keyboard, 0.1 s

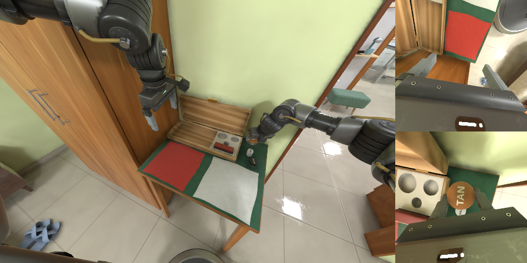R 318 527 534, 1 89 46, 100 0 -2, 58. L -116 268 390, 1 98 19, -43 17 -89, 110. Base. Camera 614, 0 66 75, 100 0 0

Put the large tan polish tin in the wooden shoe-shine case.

R> a20 r2 w8 x10
